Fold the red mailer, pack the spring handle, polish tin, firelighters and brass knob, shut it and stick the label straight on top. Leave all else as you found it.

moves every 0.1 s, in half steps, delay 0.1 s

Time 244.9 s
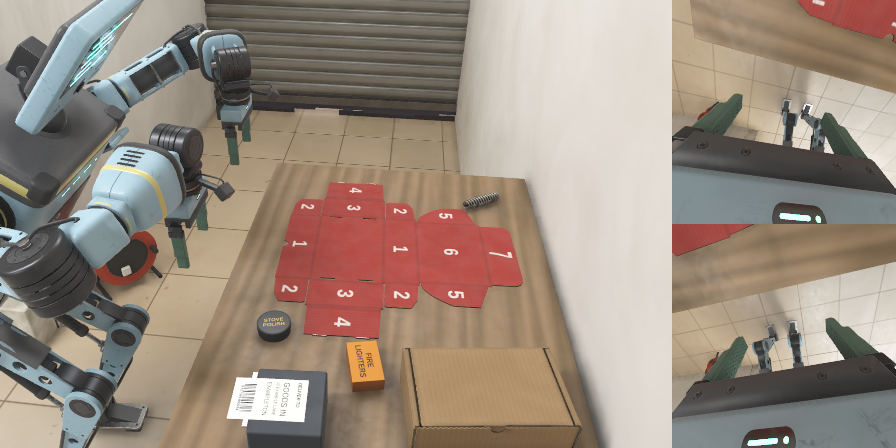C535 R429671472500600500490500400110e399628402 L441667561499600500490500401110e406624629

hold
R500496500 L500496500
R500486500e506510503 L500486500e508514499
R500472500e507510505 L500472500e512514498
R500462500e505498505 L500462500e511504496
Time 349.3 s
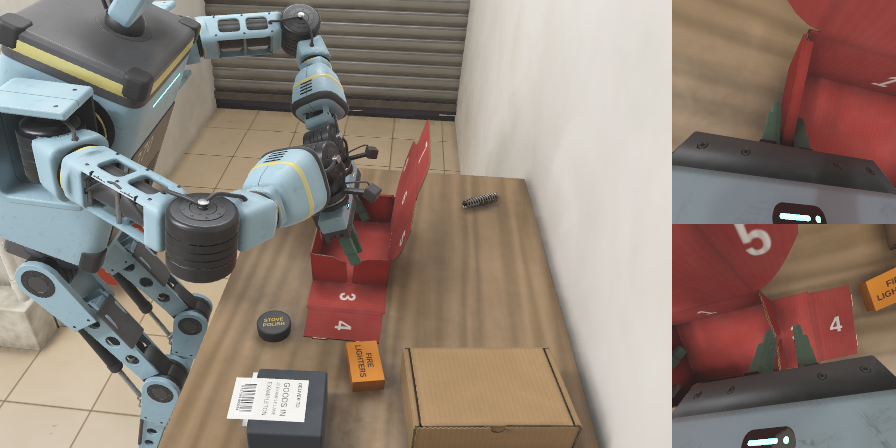C535 R507676470532595496488500401026e452616405 L516697535546588495488500401010e477606601

R483520423503494535500
R482536416502490531500
R482552413498486524500e472510472
R484562413497484520500e472514474
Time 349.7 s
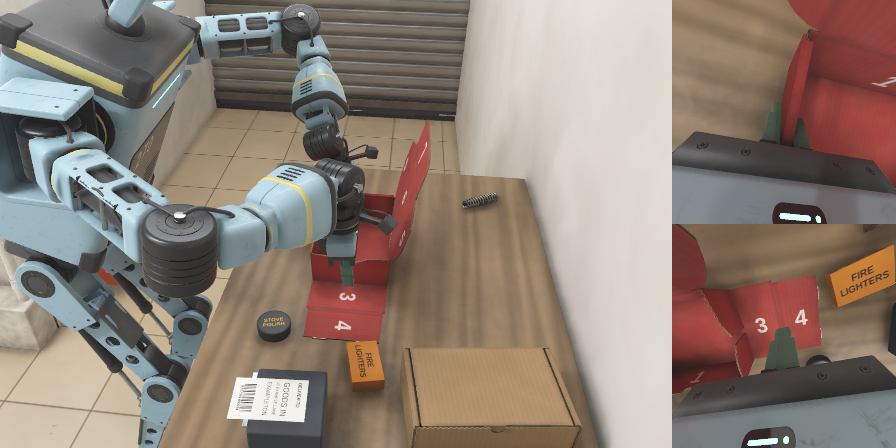C535 R503680453507600499493499400000e446616398 L516697535546588495488500401010e477606601

R486562419496484516500e477516480
R489560440497486510500
R494552461499492506500
R499532482499496504500
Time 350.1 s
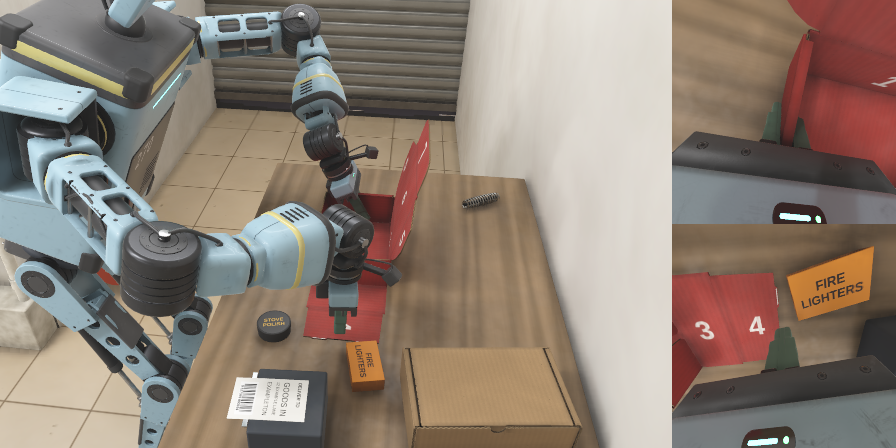C535 R499693436496600497504497400000e441620394 L516697535546588495488500401010e477606601

R503510494
hold
hold
hold
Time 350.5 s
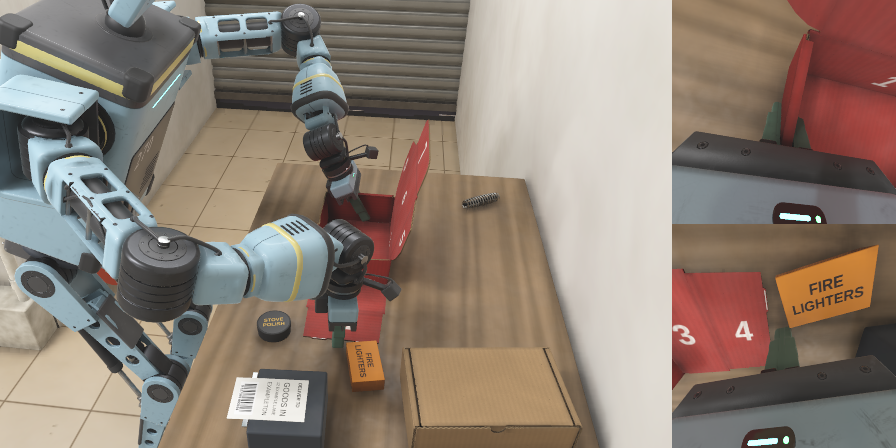C535 R498696434495600497506497400000e440621394 L516697535546588495488500401010e477606601

hold
R506504499
R508504499
hold
hold
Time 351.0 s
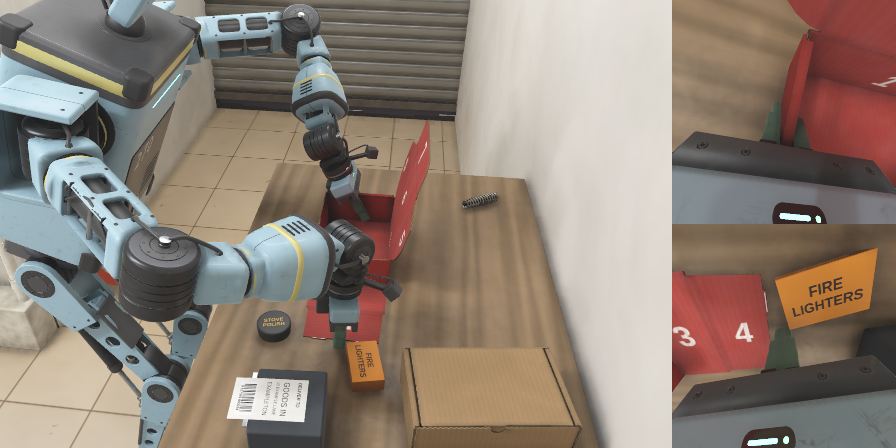C535 R499697434495600497506497400000e441621394 L516697535546588495488500401010e477606601

hold
R504504501
R504508501
R506512501
R506514501
R506512501498500498500
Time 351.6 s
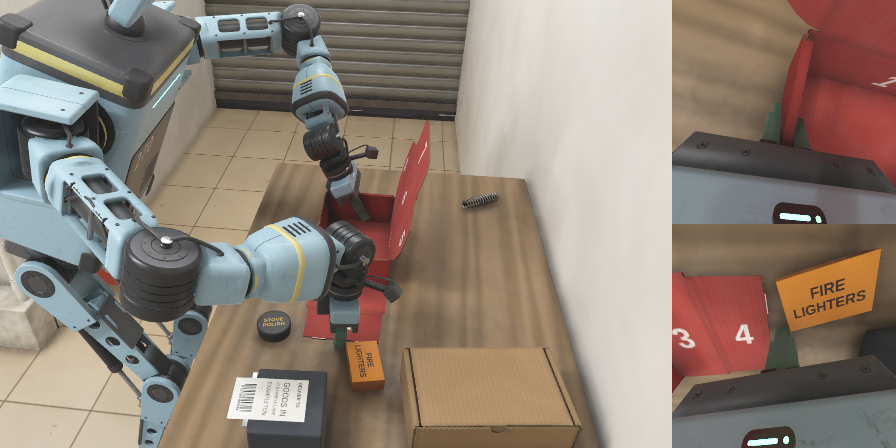C535 R499698434495600497506497400000e441622394 L516697535546588495488500401010e477606601

R506512501
R506512501500502500500
R502502500500500500500
R502502500500500500500
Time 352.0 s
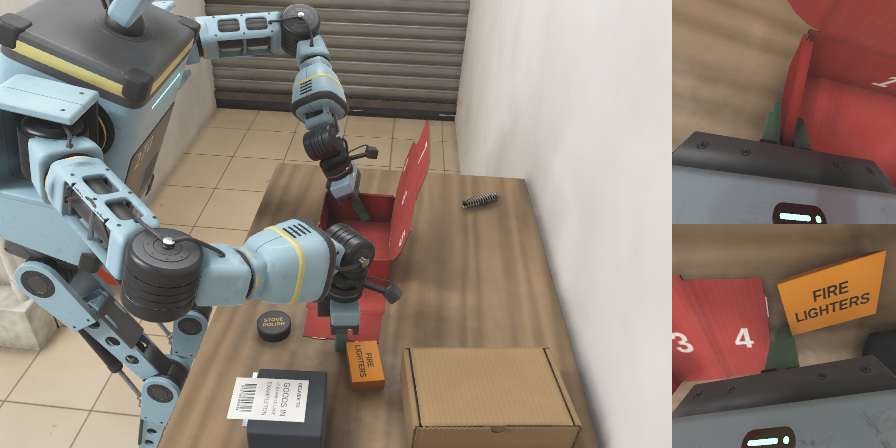C535 R499699434496600496506496400000e441623395 L516697535546588495488500401010e477606601

hold
R504502499
hold
hold
R504502501
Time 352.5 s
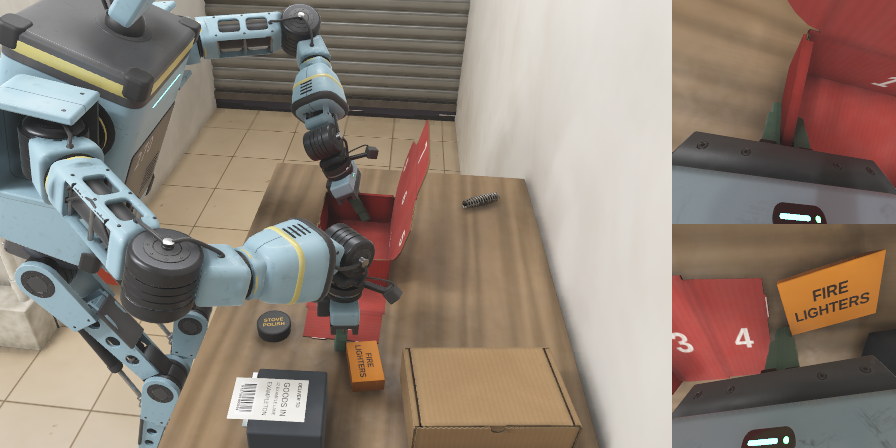C535 R499699434496600496506496400000e441623394 L516697535546588495488500401010e477606601

R506502501502502500500
R508502503502502498500
R507502505
R505502505
R503502507
